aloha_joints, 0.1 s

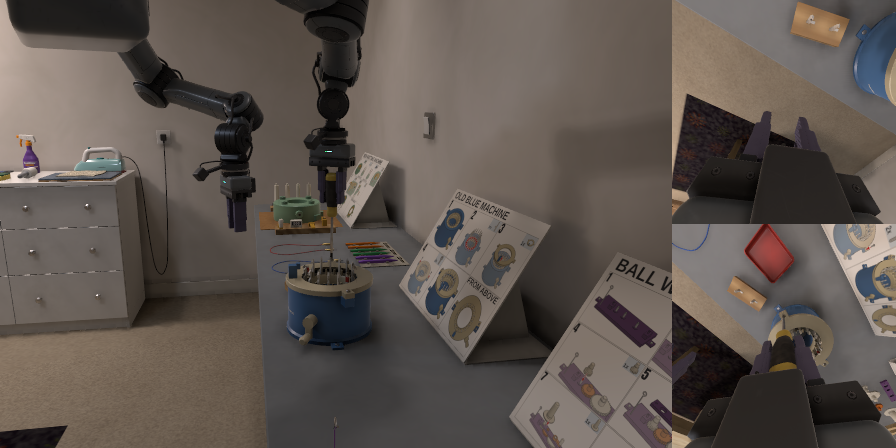R joints 74 -4 -99 60 -76 -10 112, 486 53 270, 0 0 -100, 67 -74 0, 30. L joints 35 47 -71 111 -77 -41 142, 311 214 191, 0 -1 -100, 0 -100 1, 36. Torso joints 742. Base. Camera -47 -936 473, 47 85 -23, 88 -48 1
[0.617, 0.827, -1.245, 1.929, -1.342, -0.709, 2.477, 0.38, 1.296, -0.068, -1.720, 1.052, -1.320, -0.171, 1.950, 0.32, 0.742, 0.000, 0.000, 0.000]

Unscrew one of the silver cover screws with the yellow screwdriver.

[0.616, 0.827, -1.245, 1.929, -1.341, -0.710, 2.477, 0.38, 1.277, -0.068, -1.705, 1.042, -1.322, -0.193, 2.033, 0.00, 0.743, 0.000, 0.000, 0.000]
